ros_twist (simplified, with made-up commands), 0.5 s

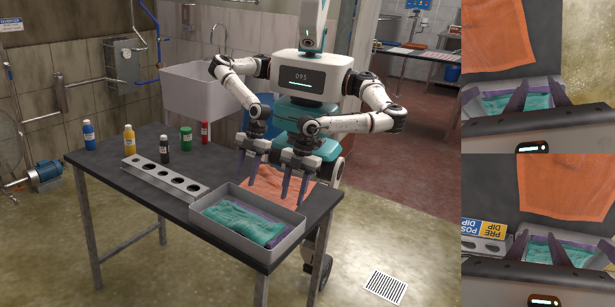R 561 -18 87, 29 -3 -96, 8 100 0, 50. L 575 179 86, 19 -3 -98, 8 100 -1, 50. Base. Camera 1604 547 791, -77 -46 -45, -53 85 3

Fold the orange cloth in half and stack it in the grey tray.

right_twist: {linear: {x: -0.229, y: -0.023, z: -0.032}, angular: {x: 0.02, y: 0.13, z: 0.12}}
right_gripper: {position: 0.050}
left_twist: {linear: {x: -0.245, y: -0.019, z: -0.032}, angular: {x: 0.01, y: 0.41, z: 0.12}}
left_gripper: {position: 0.050}
cmd_vel: {linear: {x: 0.000, y: 0.000}, angular: {z: 0.000}}
